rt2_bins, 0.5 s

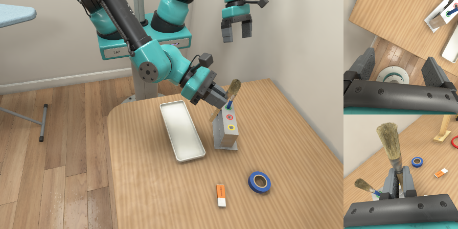R 746 66 990, 70 65 -29, 68 -73 -3, 12. L 465 277 989, 54 7 -84, 26 -96 9, 94. Camera 1055 -198 1390, -58 23 -78, 31 95 5

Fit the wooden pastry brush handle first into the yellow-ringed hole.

0 141 166 122 146 103 149 255 128 128 128 128 128 128 0
